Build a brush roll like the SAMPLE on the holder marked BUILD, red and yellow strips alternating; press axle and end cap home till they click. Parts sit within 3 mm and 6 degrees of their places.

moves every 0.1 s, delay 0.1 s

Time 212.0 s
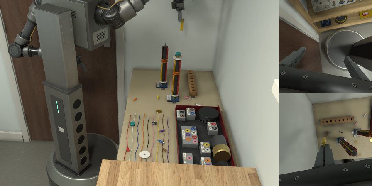C532 R567662719514599500505500400003e550582659 L406755704546589504460525412110e310706703

R502500497 B500500459
B500500470
B500500485
R498500503 B496500488
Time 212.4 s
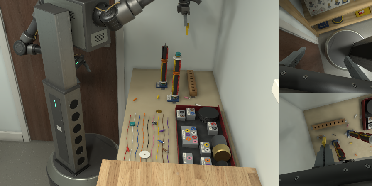C532 R573662703513599500496500400003e549582646 L410755703546589501452525416110e314706712

R499500503 B490500478
R499499499 B483501461
R499498494 B478501446
B473502435
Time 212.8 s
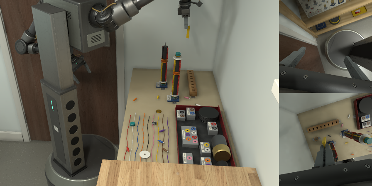C532 R572662683513599498486499401003e543582628 L410755699545589496444525421110e315706716

R499499497 B471502428
R499499500 L500500500 B469502425
B469502425
B470502428
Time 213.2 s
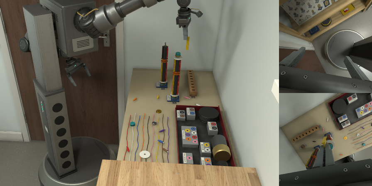C532 R563662638513599495466500406003e523582590 L408755688544589486428525435110e319706725

B473502434
B477502445
B483501457
B489501473
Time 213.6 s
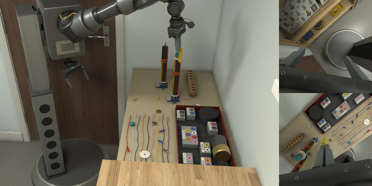C532 R549662604512599494450501413003e502582564 L405755680541589480419526448110e324706731

R502501504 B495501488
R502501504 L501500502
hold
L500500501
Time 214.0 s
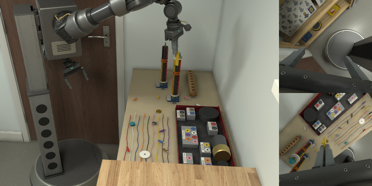C532 R548662602512599493448500414003e500582562 L405755679540589478417525450110e325706732

hold
hold
hold
hold
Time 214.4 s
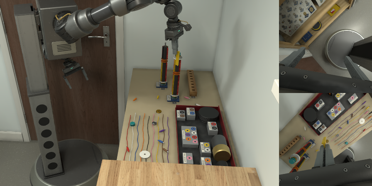C532 R548662602512599493449500414003e500582562 L405755679540589479417525450110e325706732

R498502523500490500500 B500500500
R494504546500480500500
R492505561500474500500
R492505562500474500500
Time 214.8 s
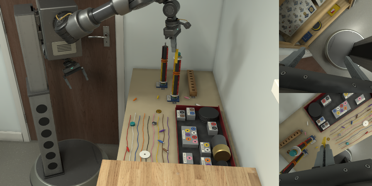C532 R546664616513599495468500405003e502582571 L405755679540589479417525450110e325706732

R492505561500474500500e505497541
R492506559501474500500e504498542
R493505558501474500500e502500542
R492505559501474500500e501502543
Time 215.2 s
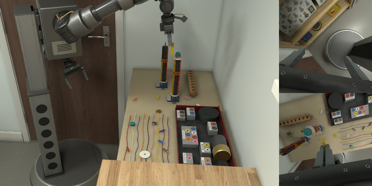C532 R543666640514599500504500400003e504581588 L405755679540589479417525450110e325706732

R492505560500475500500
R492505560500475500500
R492506560501474500500
R492506558501474500500
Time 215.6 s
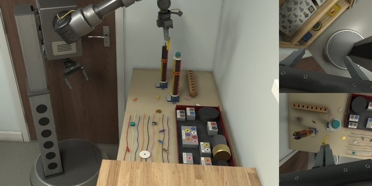C532 R540668661512599504534499406003e503582602 L405755679540589478417525450110e325706732

R492506557501474500500
R493507552501476500500
R495510536500484499500
R498512518500493499500
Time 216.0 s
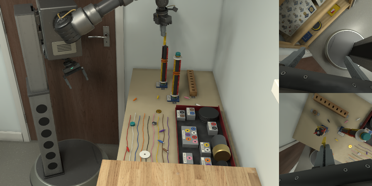C532 R537670683510599509564500423003e500586621 L405755679540589479417525450110e325706732

R500511505501498500500
R501508501
R500505500
R499503501
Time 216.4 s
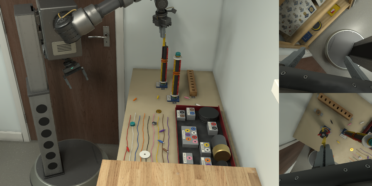C532 R537675685510599510567501426003e500590625 L405755679540589479417525450110e325706732

hold
hold
hold
hold
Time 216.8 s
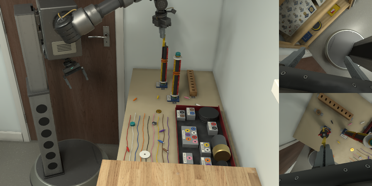C532 R537675686510599510567501426003e500590625 L405755679540589478417525450110e325706732

hold
R500502500500499500500
R500504500
R500506499
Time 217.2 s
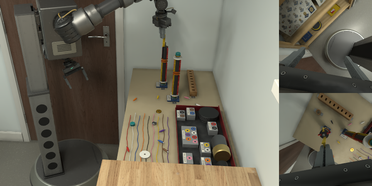C532 R537676686510599510567501426003e500590625 L405755680540589478417525450110e325706732

R500507499
hold
hold
hold
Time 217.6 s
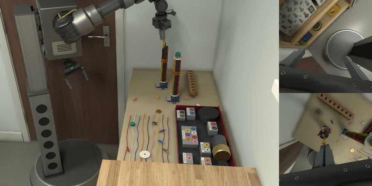C532 R537678685510599510567501426003e501591625 L405755679540589478417525450110e325706732

R499517500
R500534500
R500543500e507522505
R501539500e506521505
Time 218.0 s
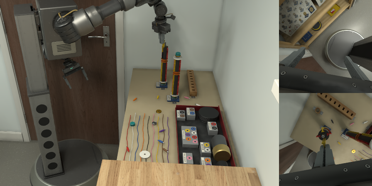C532 R537688685510599510567501426003e503597626 L405755679540589478417525450110e325706732

R499528500
R498518500
R499507500
hold
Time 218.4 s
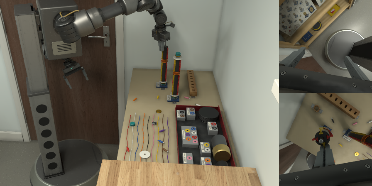C532 R536696686510599510567501426003e504602627 L405755679540589478417525450110e325706732

hold
R500500500500500500511
hold
hold
hold
